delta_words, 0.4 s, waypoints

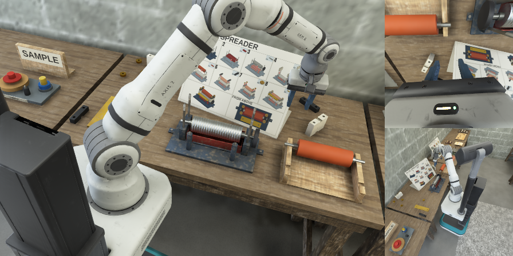R 382 624 826, 2 99 14, -98 -1 21, 46. Base. Camera 794, 4 67 74, 100 -6 0

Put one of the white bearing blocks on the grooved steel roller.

R right 91 down 43 away 38 tipaway 3 cw 29 tipright 2 B500500500
